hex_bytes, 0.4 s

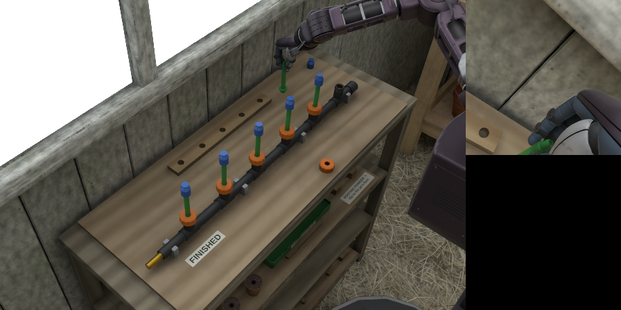R 145 927 1169, -1 100 0, -63 0 78, 5, tips 13 30 104, 20 47 106, 5 48 105, -9 34 49, -18 34 44. Base. Camera 1960, 0 74 67, 100 -1 0

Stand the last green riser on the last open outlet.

4F355A691800800800FFF8008008008008008008008008008058087F37FE80D7FA800800800
